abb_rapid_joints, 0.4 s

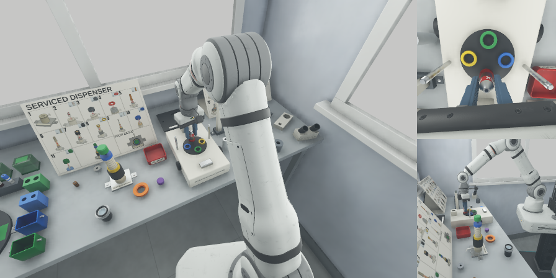R joints -16 32 97 0 51 168, 592 149 949, -1 0 -100, -47 88 0, 27. Torso joints 493. Base. Camera 3 141 1525, 69 -8 -72, -11 -99 0
MoveAbsJ [-15.6,32.4,97.4,-0.1,50.6,167.9], vmax, fine, tool0;
g_MoveTo 26.6;
Set_torso [492.7];
Set_base [0.0,0.0,0.0];

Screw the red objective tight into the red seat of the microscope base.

MoveAbsJ [-15.6,32.3,97.4,0.0,50.6,121.8], vmax, fine, tool0;
g_MoveTo 36.5;
Set_base [0.2,0.0,0.0];
